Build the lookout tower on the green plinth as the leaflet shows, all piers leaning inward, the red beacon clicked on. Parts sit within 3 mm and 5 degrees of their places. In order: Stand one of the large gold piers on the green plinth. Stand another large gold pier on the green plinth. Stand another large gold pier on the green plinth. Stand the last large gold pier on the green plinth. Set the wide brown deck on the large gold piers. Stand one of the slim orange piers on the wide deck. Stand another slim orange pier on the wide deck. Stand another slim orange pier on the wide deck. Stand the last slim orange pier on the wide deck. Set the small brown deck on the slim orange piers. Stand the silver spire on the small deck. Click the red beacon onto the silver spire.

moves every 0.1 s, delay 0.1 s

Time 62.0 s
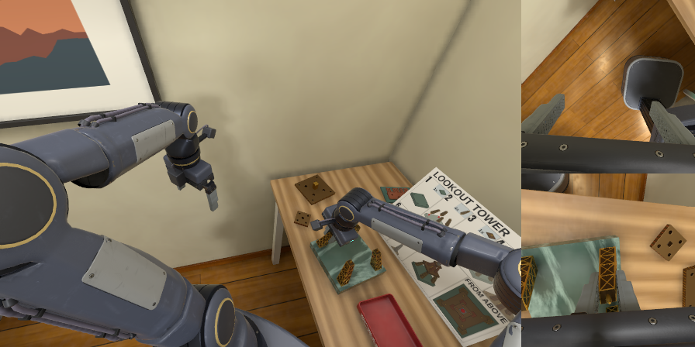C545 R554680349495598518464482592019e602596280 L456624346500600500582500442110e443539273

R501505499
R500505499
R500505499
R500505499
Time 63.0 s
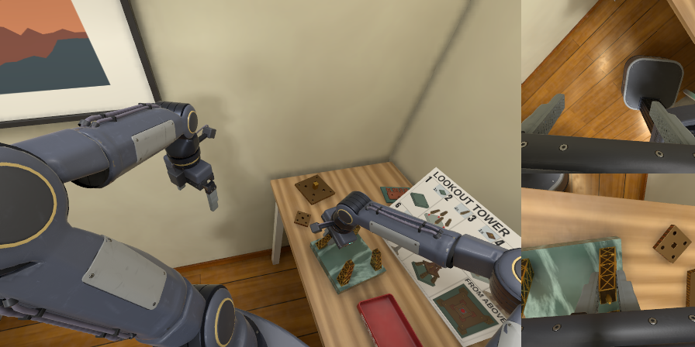C545 R554683349495598518464482592023e602597281 L456624346500600500582500442110e443539273

R500501499
hold
R501497499 L502500500500500500460
R503488497 L511505506500500500460
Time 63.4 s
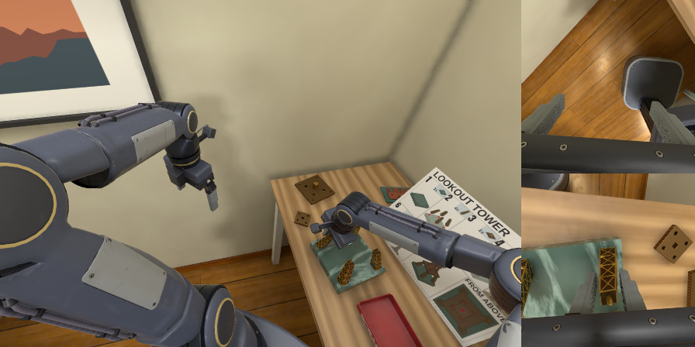C545 R554683349495598517464482592028e602597281 L456624346500600500582500443110e443539273

R506477496 L522510514500500500460
R508468494500504501500 L533517523500500500460
R509465492499508501500 L540520528500500500460
R507467488498513502500e505481487 L544522531501500500460
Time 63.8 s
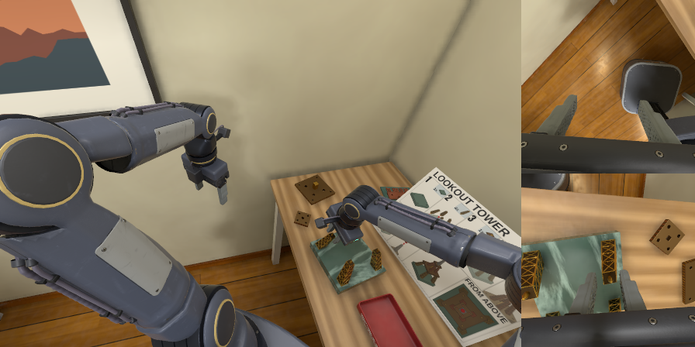C545 R557672347495598517469482593028e604590276 L468630355500600499582500443069e445540288

R505473483497517502500e505483487 L544522531501501500467
R503479479497519502500 L544523531502503498500
R502481477497519502500 L545523531503505496500
R501483474497519503500 L546522532503507495500
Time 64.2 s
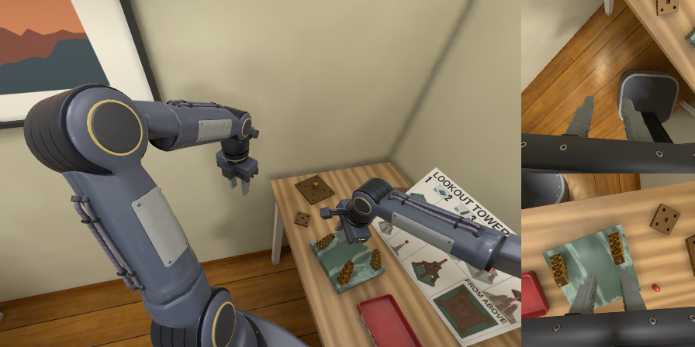C545 R558662339496599515495485599028e606583270 L486641368502600501580499440036e451544308

R500486473497518502500 L545521532504508495500
R499489471497519502500 L545522532504508495500
R498492470497519502500 L545522533504507495500
R498494471497519502500 L544521532504507495500
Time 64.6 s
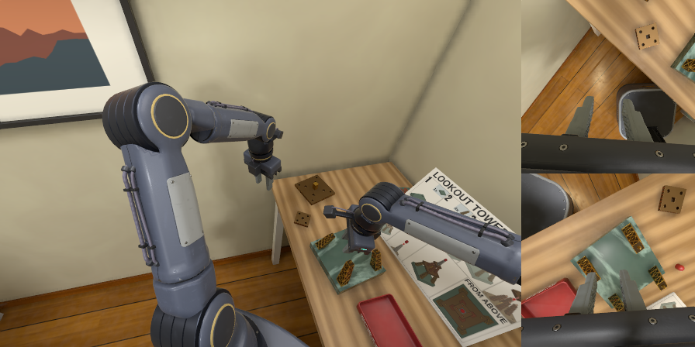C545 R558658328497599512522489597028e606575263 L505650382509600504573497431036e460552324

R497496471497519502500e501488485 L544522532505507495500
R496497470498519501500e501488485 L545523532505508495500
R496499469498518501500 L545522532505508495500
R496499469497519501500 L545523533505507495500
